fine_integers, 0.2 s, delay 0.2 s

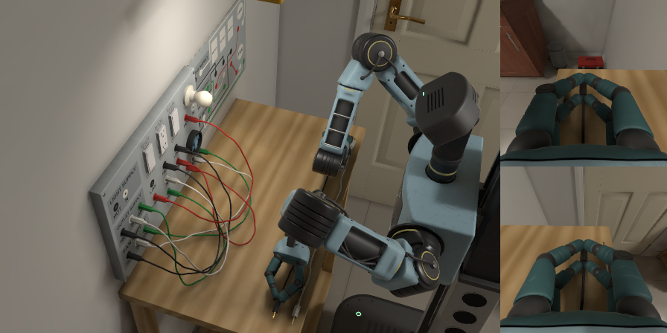R 328 -271 48, 4 -91 -42, -100 -4 -1, 0, tips 19 -6 131, 19 7 130, -19 9 131, -19 -9 131. L 332 294 49, 0 91 -41, 100 0 0, 0, tips 19 6 131, 19 -6 131, -19 -10 131, -19 9 132. Base. Camera 171 964 1169, 23 -66 -71, -94 -34 0
32765,-27089,4752,15507,-14990,10022,0,1857,-603,13054,1857,655,13046,-1857,930,13079,-1857,-929,13087,33236,29355,4868,-15109,-15091,-9828,0,1857,627,13083,1857,-588,13116,-1857,-981,13145,-1857,871,13179,0,0,0

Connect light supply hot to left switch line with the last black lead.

32803,-26958,5219,15495,-14972,10015,0,1857,-374,12965,1857,155,12822,-1857,195,12799,-1857,-277,12805,33296,29244,5329,-15095,-15087,-9825,0,1857,226,12933,1857,-13,12857,-1857,-189,12866,-1857,-13,12830,-4,0,-1
